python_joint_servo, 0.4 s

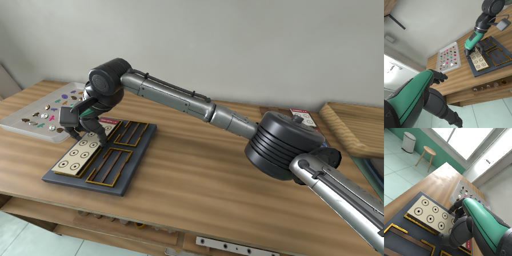R joints 93 -1 -71 75 74 -63 -4, 523 227 41, 0 8 -100, 26 96 8, 35, tips 15 13 124, 15 83 125, 6 43 69, -9 41 60, -21 40 55. L joints 7 63 69 136 90 -115 22, 333 396 201, 0 0 -100, -100 0 0, 96, tips 15 12 123, 21 -106 124, 4 -106 125, -13 -107 122, -28 -104 102. Torso joints 121. Base. Head -6 26. Camera 222 -10 354, 72 -9 -69, -10 -99 3
right.servo_j([1.617, -0.020, -1.238, 1.310, 1.287, -1.095, -0.062])
right.gripper.move(0.035)
right.move_thumb(0.015, 0.013, 0.124)
right.move_index(0.015, 0.083, 0.125)
right.move_middle(0.006, 0.043, 0.069)
right.move_ring(-0.009, 0.041, 0.060)
right.move_little(-0.021, 0.040, 0.055)
left.servo_j([0.114, 1.098, 1.207, 2.366, 1.567, -2.015, 0.379])
left.gripper.move(0.096)
left.move_thumb(0.015, 0.012, 0.123)
left.move_index(0.021, -0.106, 0.124)
left.move_middle(0.004, -0.106, 0.125)
left.move_ring(-0.013, -0.107, 0.122)
left.move_little(-0.028, -0.104, 0.102)
torso.move(0.121)
base.move(0.000, 0.000, 0.000)
head.move(-0.105, 0.455)

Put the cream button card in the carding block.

right.servo_j([1.614, -0.009, -1.239, 1.310, 1.287, -1.100, -0.074])
right.gripper.move(0.020)
right.move_thumb(0.015, 0.017, 0.124)
right.move_index(0.015, 0.079, 0.125)
right.move_ring(-0.010, 0.041, 0.061)
